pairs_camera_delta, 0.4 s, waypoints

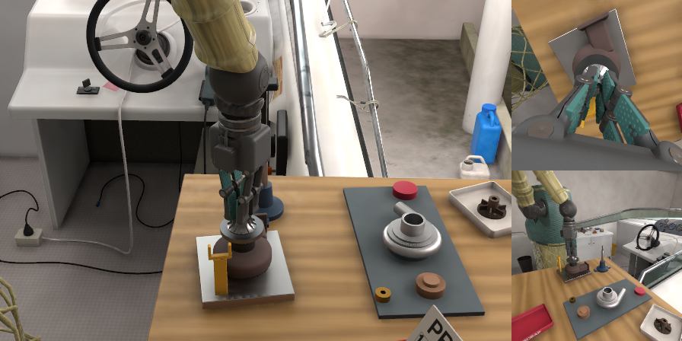R -23 57 1092, 0 84 54, 85 28 -45, 9. Base. Camera 1597, 0 -84 -54

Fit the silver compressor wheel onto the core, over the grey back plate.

position x=+0 y=+2 z=+1 grip=+32 | base forward=+0 left=+0 turn_left=+0.0
